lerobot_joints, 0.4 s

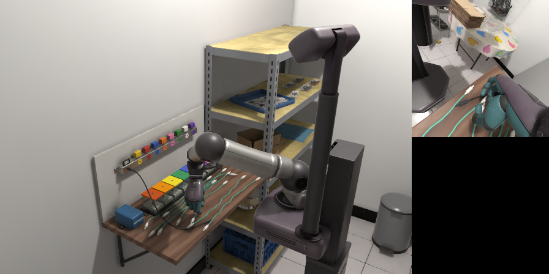R joints -46 65 -62 104 -105 -89 22, 423 80 926, -6 -16 -99, -39 91 -12, 11, tips 18 29 106, 18 65 108, 6 44 74, -10 40 66, -21 39 60. Torso joints 761. Base. Camera -328 1153 1854, 51 -76 -41, -83 -56 0
{"j1.pos": -45.9, "j2.pos": 65.2, "j3.pos": -62.0, "j4.pos": 103.6, "j5.pos": -105.5, "j6.pos": -89.2, "j7.pos": 22.5, "grip.pos": 11, "thumb_x.pos": 17.7, "thumb_y.pos": 28.6, "thumb_z.pos": 106.4, "index_x.pos": 18.0, "index_y.pos": 65.1, "index_z.pos": 107.7, "middle_x.pos": 6.4, "middle_y.pos": 43.7, "middle_z.pos": 74.2, "ring_x.pos": -9.8, "ring_y.pos": 40.1, "ring_z.pos": 65.9, "little_x.pos": -21.0, "little_y.pos": 38.8, "little_z.pos": 59.9, "t1.pos": 760.6, "forward.pos": 0.0, "left.pos": 0.0, "turn_left.pos": 0.0}

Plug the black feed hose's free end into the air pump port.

{"j1.pos": -46.7, "j2.pos": 74.9, "j3.pos": -59.4, "j4.pos": 87.4, "j5.pos": -120.9, "j6.pos": -97.1, "j7.pos": 17.8, "grip.pos": 11, "thumb_x.pos": 17.7, "thumb_y.pos": 28.4, "thumb_z.pos": 106.4, "index_x.pos": 18.0, "index_y.pos": 65.2, "index_z.pos": 107.6, "middle_x.pos": 6.4, "middle_y.pos": 43.7, "middle_z.pos": 74.3, "ring_x.pos": -9.9, "ring_y.pos": 40.1, "ring_z.pos": 65.9, "little_x.pos": -21.1, "little_y.pos": 39.2, "little_z.pos": 59.6, "t1.pos": 760.4, "forward.pos": -0.1, "left.pos": 0.0, "turn_left.pos": 0.0}
